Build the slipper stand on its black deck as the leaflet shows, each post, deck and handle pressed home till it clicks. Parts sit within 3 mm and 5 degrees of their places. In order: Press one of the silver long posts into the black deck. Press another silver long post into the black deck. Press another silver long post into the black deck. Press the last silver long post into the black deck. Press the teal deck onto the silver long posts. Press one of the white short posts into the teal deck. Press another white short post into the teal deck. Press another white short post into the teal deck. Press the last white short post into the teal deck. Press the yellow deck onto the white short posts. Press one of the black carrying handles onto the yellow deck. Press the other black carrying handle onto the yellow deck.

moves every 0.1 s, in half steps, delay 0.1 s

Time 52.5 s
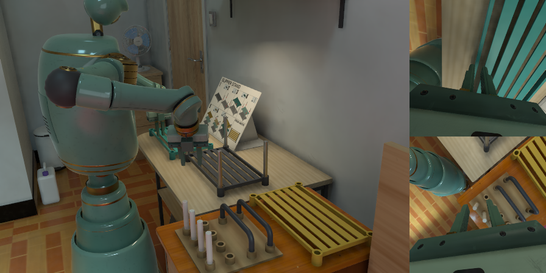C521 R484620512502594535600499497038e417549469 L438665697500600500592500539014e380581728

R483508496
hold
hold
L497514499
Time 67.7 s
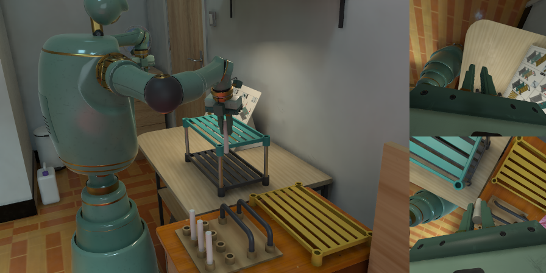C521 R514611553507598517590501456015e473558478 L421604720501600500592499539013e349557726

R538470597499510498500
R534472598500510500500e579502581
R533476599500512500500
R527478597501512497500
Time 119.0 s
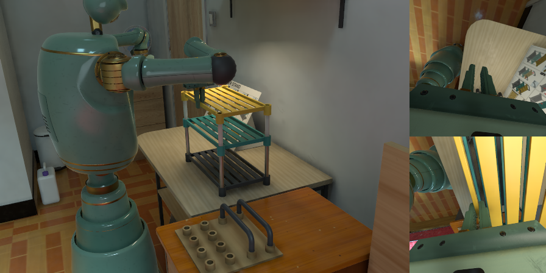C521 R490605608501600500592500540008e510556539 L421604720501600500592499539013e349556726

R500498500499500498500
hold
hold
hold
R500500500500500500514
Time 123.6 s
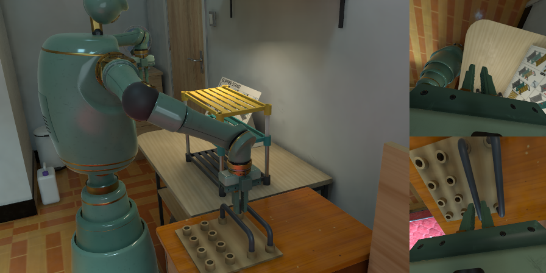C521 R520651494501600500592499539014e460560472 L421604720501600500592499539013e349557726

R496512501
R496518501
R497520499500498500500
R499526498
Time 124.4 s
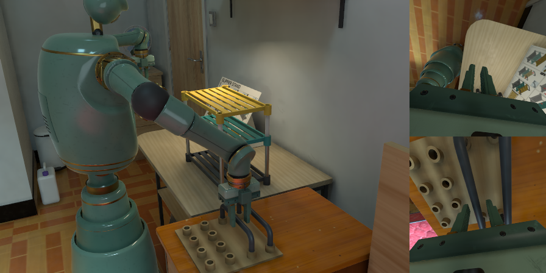C521 R519662495500600500592500540036e466561474 L421604720501600500592499539013e349557726

R500520500
R500510500
R500504500
hold
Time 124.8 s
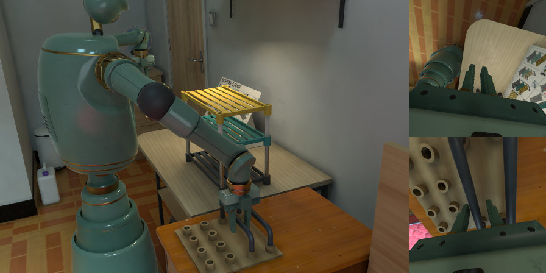C521 R519666495500600500592500539036e469562476 L421604720501600500592499539013e349557726

hold
R500498500499500498464
hold
hold
hold
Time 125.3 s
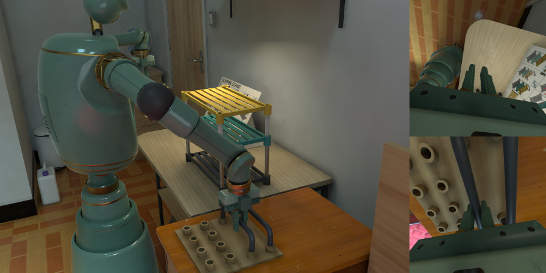C521 R519666495501600500592499539015e469562476 L421604720501600500592499539013e349557726

hold
R500488500
R498472501
R498454501
R498440501501500502500
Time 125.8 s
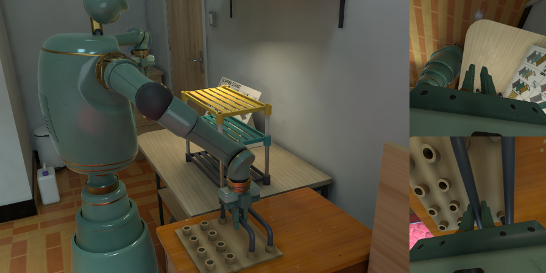C521 R519663495501600500592499539015e467561475 L421604720501600500592499539013e349557726

R498424501501504502500
R499410503501506502500
R498398505501508502500
R498394507501508502500
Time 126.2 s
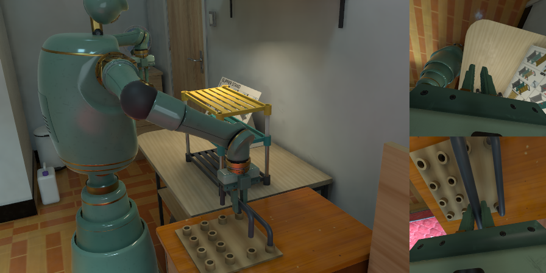C521 R519647495501600500593499537015e458559471 L421604720501600500592499539013e349557726

R498390512500510500500
R498390516501510502500e478494494
R495390521501510502500e493496498
R497392529501512502500e503488501
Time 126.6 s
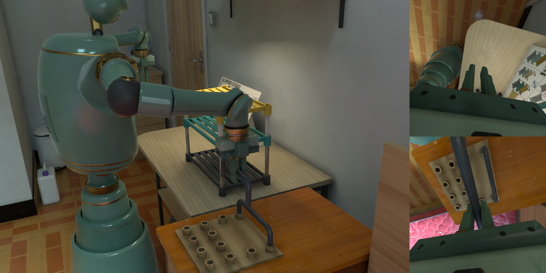C521 R518623497501600500595499531015e452556469 L421604720501600500592499539013e349557726

R494398539501514502500e512486504
R492402550501516502500e522488506
R491410564501518502500e532488509
R486418574501522502500
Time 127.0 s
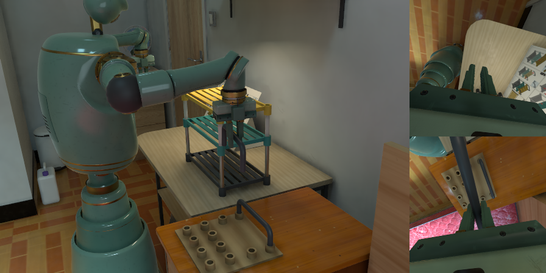C521 R517601505501600500598499521015e453554470 L421604720501600500592499539013e349556726

R484428586501524502500
R485442592501524502500
R488460578501520502500
R492480550501512502500
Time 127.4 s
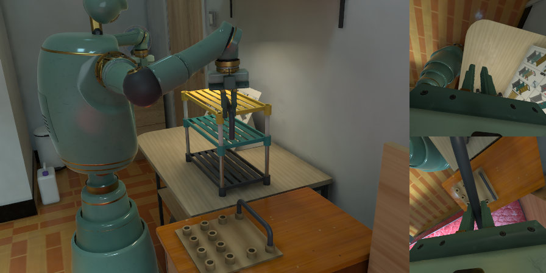C521 R514585522501600499600499504015e464552474 L421604720501600500592499539013e349556726

R494488535503508501500
R495490530502508499500
R495490530500508500500
R494490533501508502500
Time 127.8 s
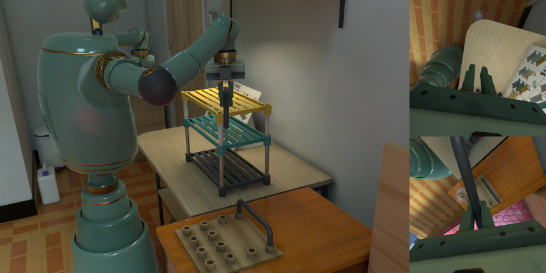C521 R512582531501600500600499496015e471553477 L421604720501600500592499539013e349556726

R494492533501508502500
R494492535500508500500e524494516 Le500502500
R493490537500510500500e523484519
R492486544500512500500e525478520 Le500500500
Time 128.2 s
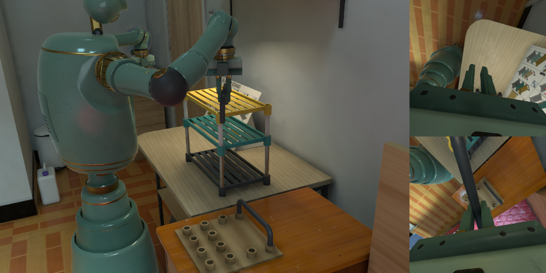C521 R511580537500600500600500490015e477554481 L421604720501600500592499539013e349556726

R492488544500512500500e523482521
R491492542502512499500e523488521
R489492558502516499500e535482534
R484488586500524500500e551468553
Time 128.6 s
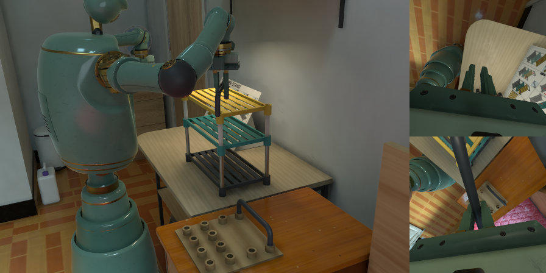C521 R509578547500600499598500481015e482550485 L421604720501600500592499539013e349557726

R482488606500530500500
R480492613502532499500
R479496611502530499500
R481498609503530501500
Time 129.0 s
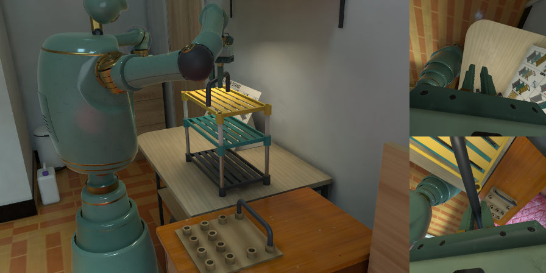C521 R505576568500600499592499461015e494542500 L421604720501600500592499539013e349557726

R481500611504532500500
R480502613504532499500
R479502611502530499500
R479504611502528499500
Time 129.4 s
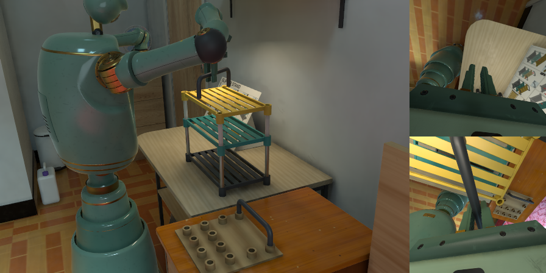C521 R501577591500600499580499440015e503535521 L421604720501600500592499539013e349557726

R481506611504528499500e514490606
R481508611504528499500
R481508609504526499500
R481510611504526499500e492500606
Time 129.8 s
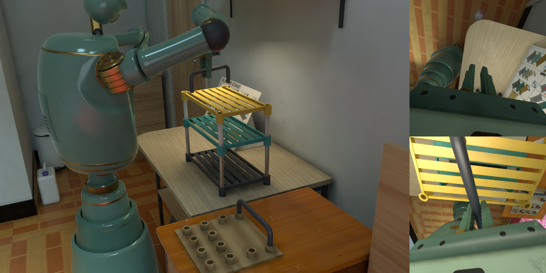C521 R497578615500600499566499425015e506531544 L421604720501600500592499539013e349557726

R481512611504526500500e486506607
R481514611503524501500e478510608
R482514602502522499500
R484514590504518499500
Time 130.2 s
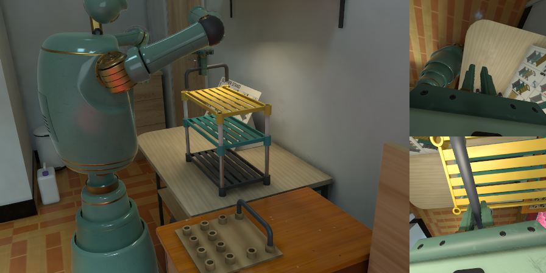C521 R493581639499600499550499413015e502530568 L421604720501600500592499539013e349557726

R487514572504514499500
R492514546504508499500
R495508526
R499502509
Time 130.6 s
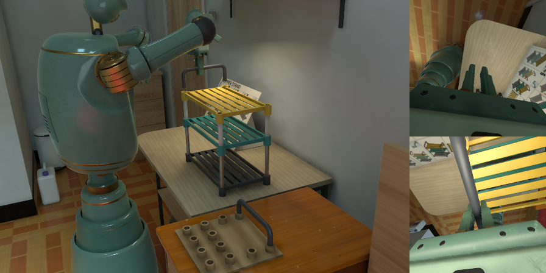C521 R490584654500600499540499409015e497532582 L421604720501600500592499539013e349557726

hold
hold
R499502498
R499514498
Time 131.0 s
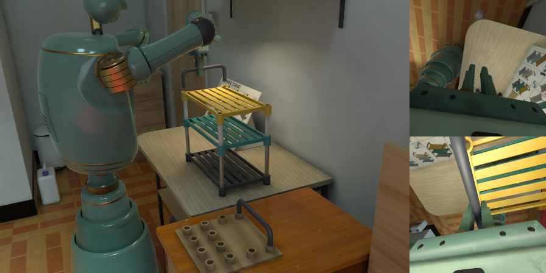C521 R490584656500600500540500409015e496533583 L421604720501600500592499539013e349557726

R501526497
R501526497
R501520497
R500516500500502500500
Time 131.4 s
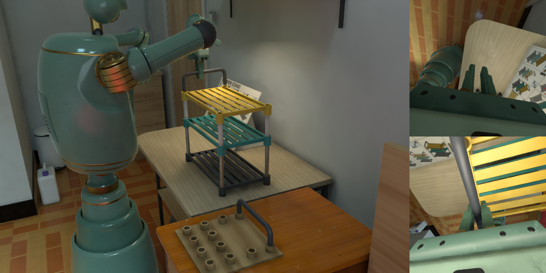C521 R490589655500600500541500409015e497535583 L421604720501600500592499539013e349557726

R498518501
R500518500
R500514500500500500500
R500512500
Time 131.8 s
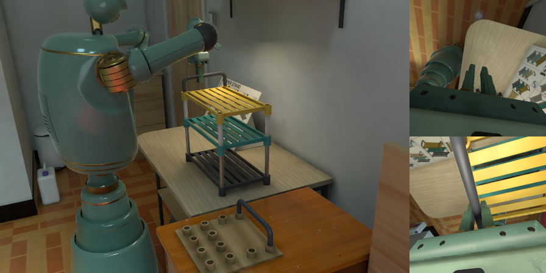C521 R490592655500600500540500408015e498537583 L421604720501600500592499539013e349557726

R500514500
hold
hold
R500500500
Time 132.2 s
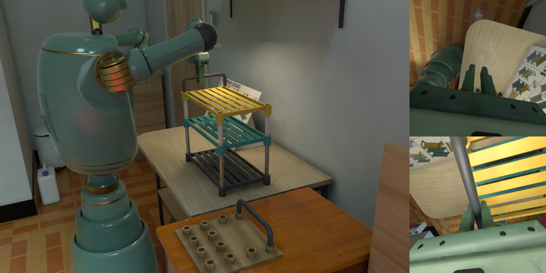C521 R490593655500600500540500408015e498538583 L421604720501600500592499539013e349557726

hold
hold
hold
R500500500500500500521
hold
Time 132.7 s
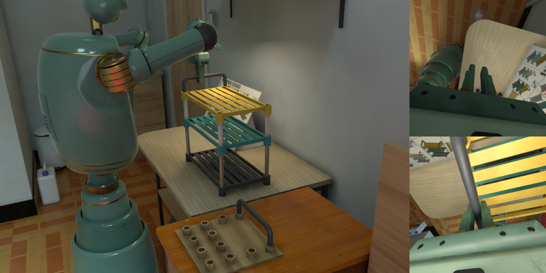C521 R490593655500600500540500408015e498537583 L421604720501600500592499539013e349557726

hold
hold
hold
R499488498
R499474498
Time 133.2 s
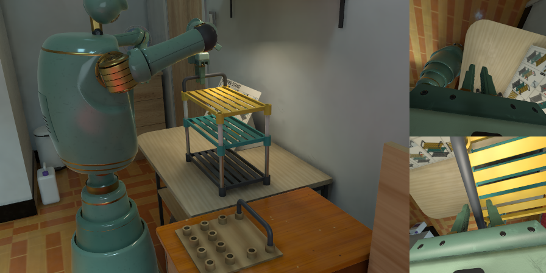C521 R490593655500600500540500408036e498537583 L421604720501600500592499539013e349557726

R497450499
R499430496
R506442467500506500500
R518468431500514500500
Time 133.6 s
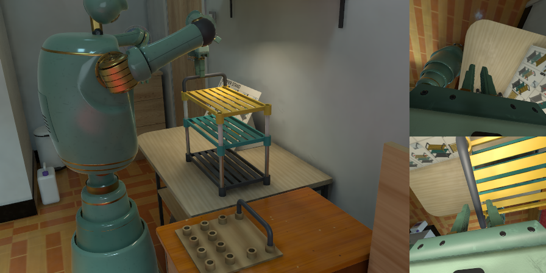C521 R490583655500600500540500408036e496532583 L421604720501600500592499539013e349557726

R525488404500522500500
R526496393500526500500
R526500391498526501500
R525504394499528503500
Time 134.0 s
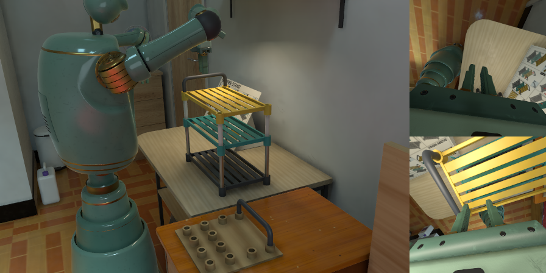C521 R495579637501600501526500403036e501526565 L421604720501600500592499539013e349557726

R527506395499530503500e513504396
R528508392498530501500e506508395
R528508390498532501500e497508396
R526510391498532501500
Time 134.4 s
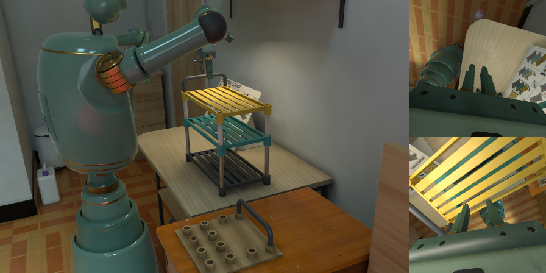C521 R501580615500600501505501400036e504526542 L421604720501600500592499539013e349557726

R526512391498532501500
R525514395498534501500
R525518395498534501500
R525520394498534501500
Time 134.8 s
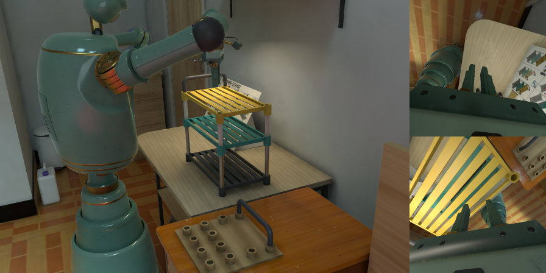C521 R507582592500600501481501402036e501529519 L421604720501600500592499539013e349557726

R525522394498534501500
R525526395498534501500
R526528397498534501500
R525532395497534499500
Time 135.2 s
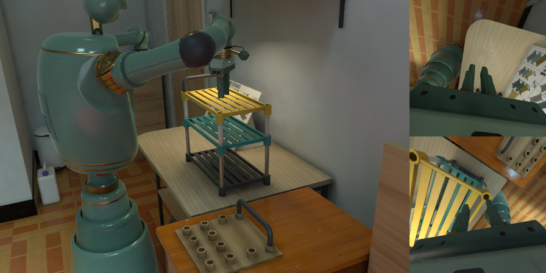C521 R513587570500600501457501410036e493537500 L421604720501600500592499539013e349557726

R524536398497532499500
R525542400498532501500
R523548401498532501500
R522552403497530499500
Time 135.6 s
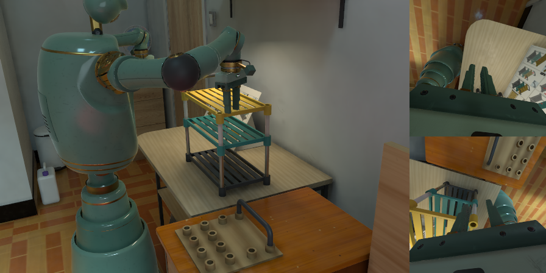C521 R518594548500600501436500423036e482548486 L421604720501600500592499539013e349557726

R522560408497528499500
R521568412498526501500
R519574422498524501500
R517580429497524499500
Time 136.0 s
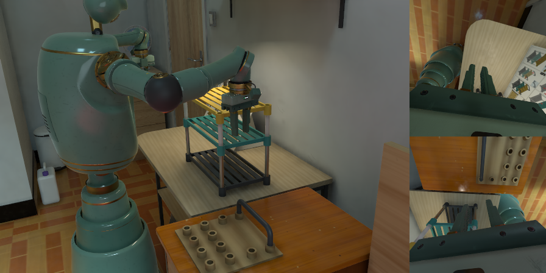C521 R523606529500600500421500438036e472558478 L421604720501600500592499539013e349557726

R514588437497520499500
R512594444499518498500
R509600453499516498500
R507602463499514498500
